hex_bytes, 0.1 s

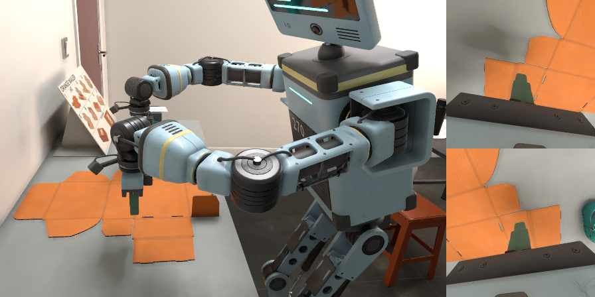R -249 503 1135, 2 100 -4, -16 4 99, 0. L -181 505 756, 1 100 4, -18 -4 98, 0. Base. Camera 594, 3 39 92, 100 -8 0

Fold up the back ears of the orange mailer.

8B185C8937D4813801FFF8A47A689982E7E8801FF2800800800
